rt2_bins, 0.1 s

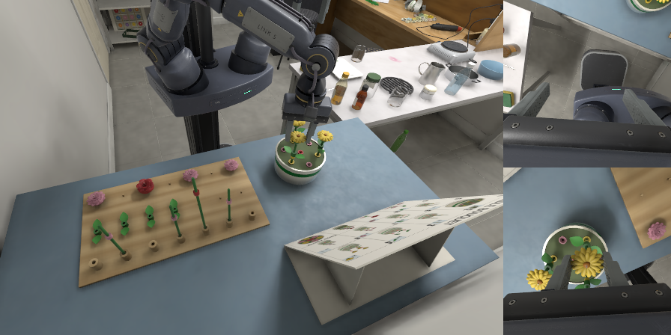R 553 -43 181, 0 0 -100, -65 -76 0, 45. L 297 193 350, 0 0 -100, 0 -100 0, 110. Camera 863 -456 632, -49 41 -76, 59 81 6

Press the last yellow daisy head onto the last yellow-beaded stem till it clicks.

0 128 128 124 128 128 128 174 128 128 128 128 128 128 0
